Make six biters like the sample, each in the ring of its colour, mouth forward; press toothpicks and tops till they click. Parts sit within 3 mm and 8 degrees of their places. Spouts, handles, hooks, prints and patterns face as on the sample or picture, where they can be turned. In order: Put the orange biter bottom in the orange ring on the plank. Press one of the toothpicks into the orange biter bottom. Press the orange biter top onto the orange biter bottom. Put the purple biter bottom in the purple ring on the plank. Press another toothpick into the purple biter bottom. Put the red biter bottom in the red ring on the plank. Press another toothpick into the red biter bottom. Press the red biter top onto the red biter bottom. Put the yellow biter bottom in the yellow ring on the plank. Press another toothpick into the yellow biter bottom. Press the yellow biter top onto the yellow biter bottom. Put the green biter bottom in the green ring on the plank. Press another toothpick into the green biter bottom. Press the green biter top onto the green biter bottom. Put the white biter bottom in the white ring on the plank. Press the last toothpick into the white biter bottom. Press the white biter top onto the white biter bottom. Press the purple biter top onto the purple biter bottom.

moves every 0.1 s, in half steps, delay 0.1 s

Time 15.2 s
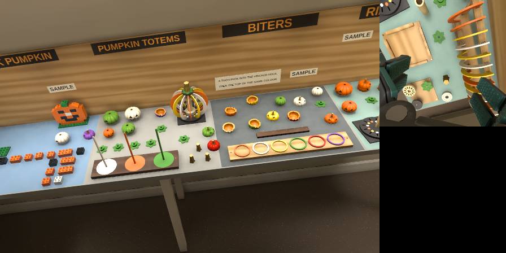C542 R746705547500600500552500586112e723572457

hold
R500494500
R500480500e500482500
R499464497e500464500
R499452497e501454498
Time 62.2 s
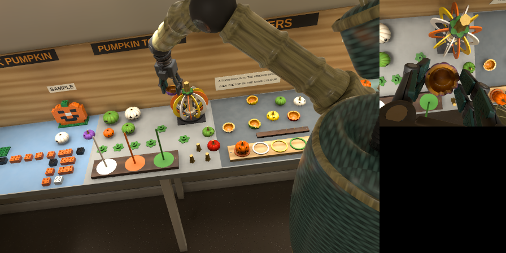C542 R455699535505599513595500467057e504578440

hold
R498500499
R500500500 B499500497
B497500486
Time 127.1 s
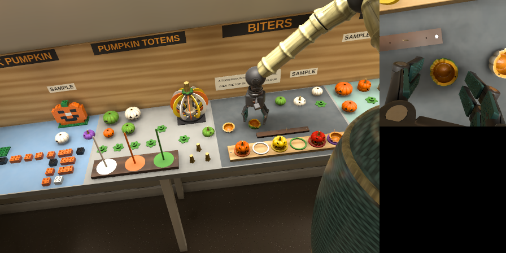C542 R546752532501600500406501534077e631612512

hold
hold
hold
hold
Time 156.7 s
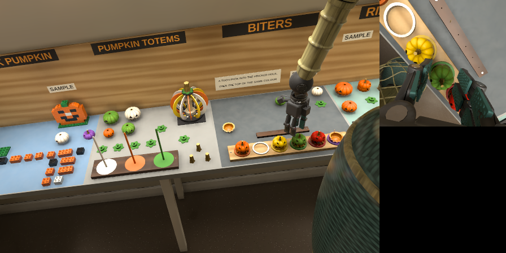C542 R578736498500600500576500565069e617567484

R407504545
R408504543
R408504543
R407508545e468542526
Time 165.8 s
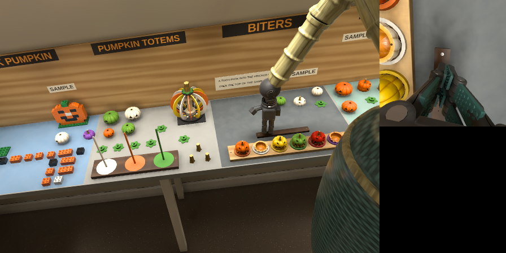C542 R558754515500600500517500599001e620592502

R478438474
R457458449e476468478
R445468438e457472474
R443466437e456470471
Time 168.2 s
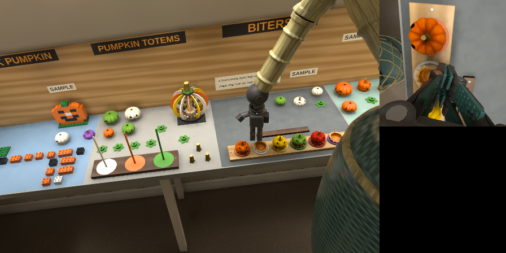C542 R542747496500600500517500599001e602586494

R498512499
R499508497
R500508500
hold
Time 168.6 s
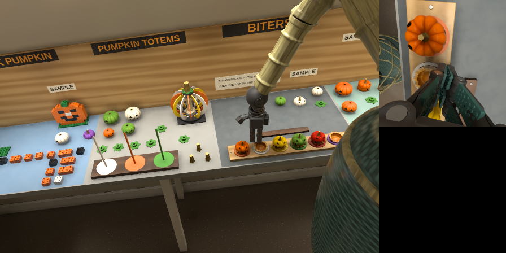C542 R542749496500600500517500599001e600587494

R500506500
R501502498
R501496498
R500490500
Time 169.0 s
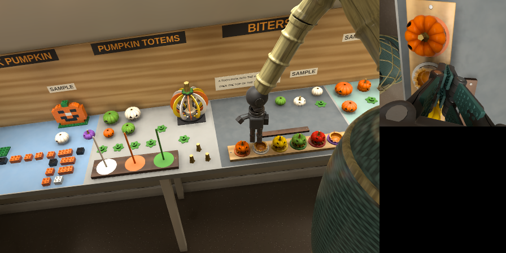C542 R542749496500600500517500599001e601587494

R498486499
R498490499
R500496500
R500498500
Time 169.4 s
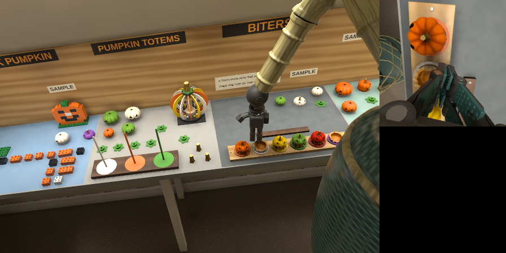C542 R542747496500600500517500599001e602586494

hold
hold
R500504500
R500510500
R500510500
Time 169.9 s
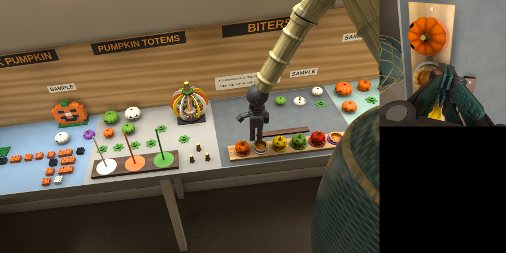C542 R542748496500600500517500599001e601586494

R498506499500500500510
hold
hold
hold
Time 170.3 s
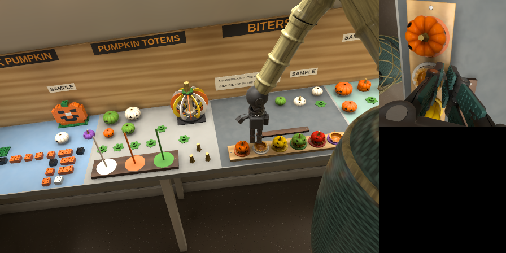C542 R542749496500600500517500599016e600587494

hold
hold
R500478500
R504458505500498500540
R525456525500496500500e566484509
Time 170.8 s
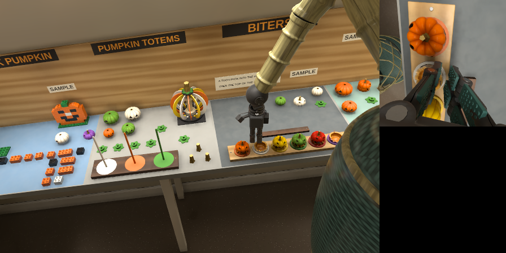C542 R542744497500600500517500599019e604584494

R548470549500492500500e589496521
R562486570500490500500e595510527
R568496576500490500500e592518528
R569500574500490500500e591522525
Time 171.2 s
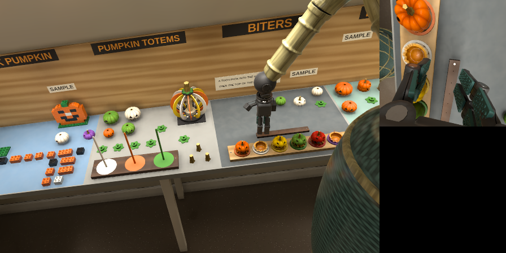C542 R554740510500600500510500600056e624585499

R569500574500490500500e587524520
R568500576501488498500e582528517
R568500576501488498500
R569500574500490500500
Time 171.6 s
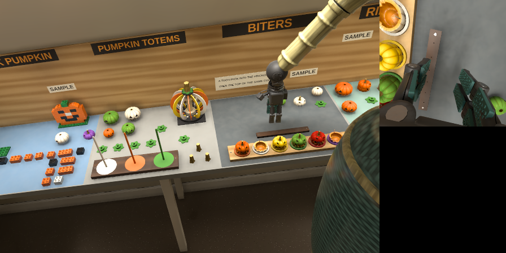C542 R569740527500600500501500600056e643591503

R569500574500490500500
R568500576501488498500e571530507
R566500575503488499500e568532505
R566500575502490501500e563530502
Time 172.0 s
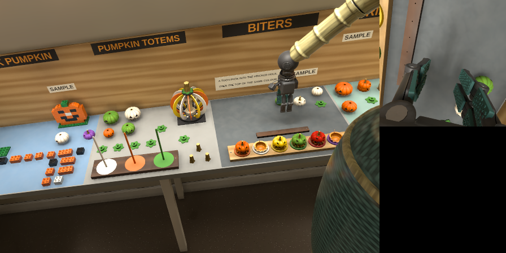C542 R585740544500600500493500600056e660598504

R567500573500490500500e556530501
R567502573501490498500e551534503
R564510570501490498500e544536503
R552526556501492498500e526536507
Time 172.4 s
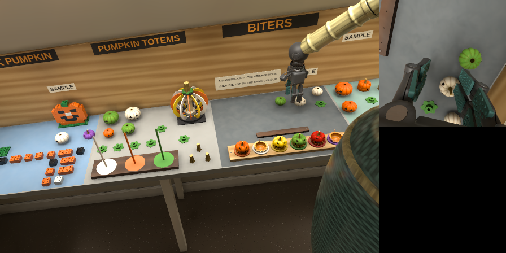C542 R599741560500600499485501599056e672606505

R533536539503494499500
R514524519
R503506504
hold
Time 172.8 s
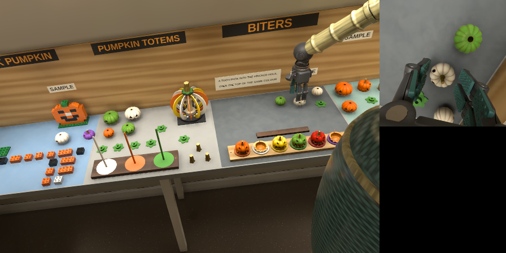C542 R604747566500600500482500598056e673611506

R499498497500500500500
hold
hold
R498512504
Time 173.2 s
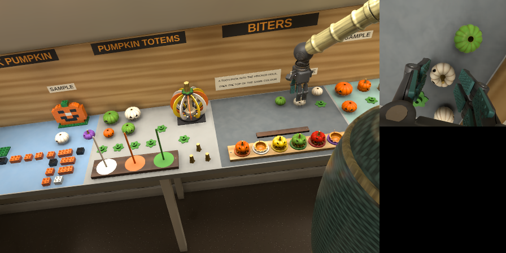C542 R604747566500600500482500598056e673611506

R496524507
R497526505
R499518502
R501508498
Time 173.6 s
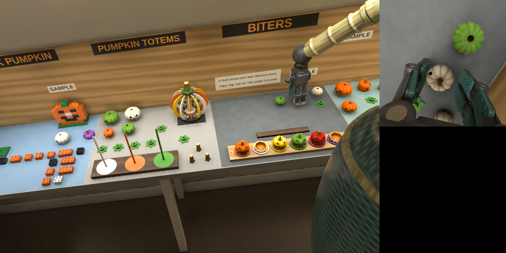C542 R604752567500600500482500598056e671613508

hold
hold
R498498499500500500460
R500498500500500500460
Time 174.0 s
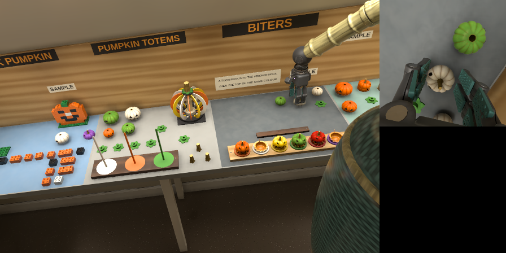C542 R604752567500600500482500598056e671614508

R501498498500500500460
R499498497500500500463
hold
hold
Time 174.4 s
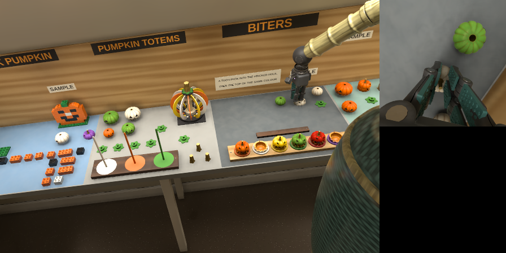C542 R604752567500600500482500598008e671613508

hold
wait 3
R500474500
R496446498
R485422482500502500500e519458478
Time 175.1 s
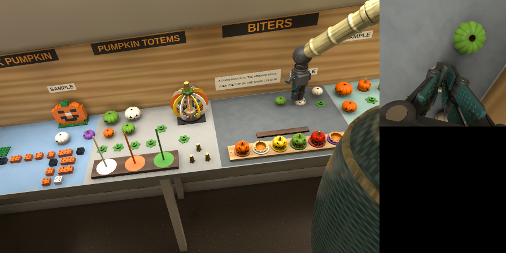C542 R604746567500600500482500598008e672610507

R470414463500504500500e513450475
R446436436500508500500e488446480
R425468411500510500500e459446487
R416488399501512498500e438450493
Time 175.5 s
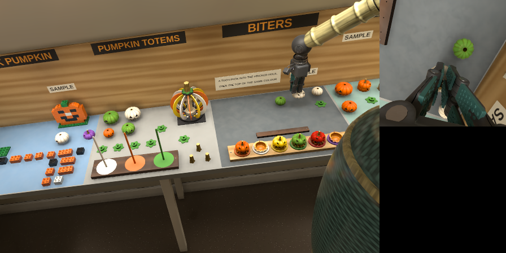C542 R595734557499600500486500599008e670599502

R417496398498512499500e428456495
R418498396498512499500e423460494
R417500398500514500500e417462493
R415500397499512502500
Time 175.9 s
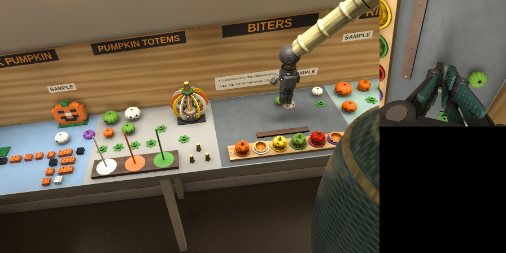C542 R578733534500600501496499600008e653589501

R415500397497512501500
R417498398498512499500e400468482
R417498398500512500500e398470478
R415500397499512502500e395472472
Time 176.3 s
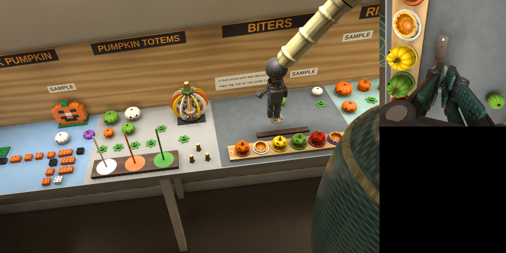C542 R560733512501600501505499600008e630581496

R418502400499512502500e394476469
R432512420499510502500
R454520443499508502500
R475514470
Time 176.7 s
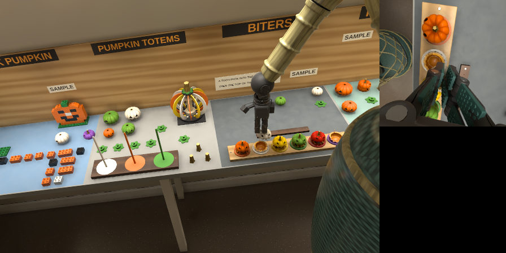C542 R544735492500600501513499599008e608577490

hold
hold
hold
hold
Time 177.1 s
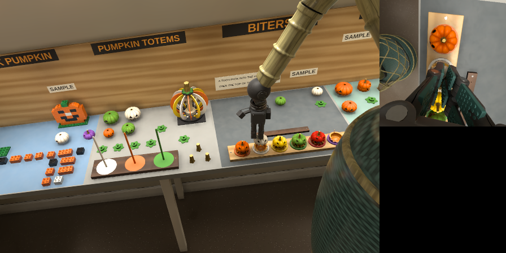C542 R542736490500600500514500599008e607577490

hold
R500500500
hold
R499500502
